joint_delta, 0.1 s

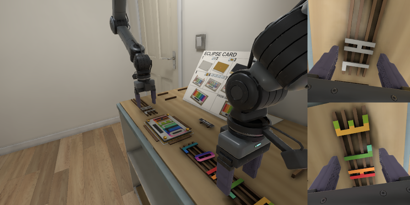R joints -23 68 -80 109 18 -38 -5, -51 -342 53, 0 0 -100, -99 17 0, 74. L joints 13 48 -104 112 -6 -62 4, 42 177 52, 0 0 -100, 98 -18 0, 74. Torso joints 757. Base. Camera -324 -443 348, 51 77 -38, 81 -58 -8

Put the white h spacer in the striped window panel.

R500500500500500500500500 L493492510486490501508492 B500500500
